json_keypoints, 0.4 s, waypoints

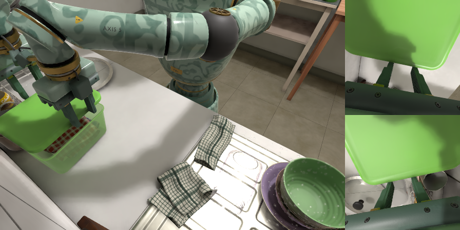R 649 -124 449, 0 -1 -100, 99 10 0, 41. L 630 51 449, 1 1 -100, -99 -10 -1, 41. Base. Camera 776 397 810, -55 -37 -75, -58 82 2
{"right": {"points": [649.5, -122.8, 569.3, 619.1, -126.8, 449.4, 679.3, -120.5, 449.2]}, "left": {"points": [629.0, 49.7, 569.3, 599.9, 48.3, 449.0, 660.2, 54.5, 449.6]}, "base": [0.0, 0.0, 0.000]}

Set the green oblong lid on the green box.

{"right": {"points": [647.8, -118.2, 552.1, 617.3, -120.0, 432.2, 677.3, -114.3, 432.0]}, "left": {"points": [626.3, 47.8, 552.5, 597.0, 44.8, 432.4, 657.1, 50.2, 432.7]}}
